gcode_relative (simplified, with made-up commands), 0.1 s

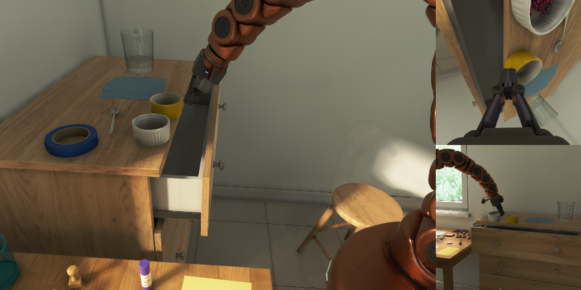R 657 108 1026, 50 16 -85, 56 68 47, 0. Camera 66 571 1348, 61 -59 -53, -68 -74 4

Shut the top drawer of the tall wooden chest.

G91 G1 X-7.6 Y-19.6 Z-12.0 A2.2 B-0.7 C-0.3 S0.5
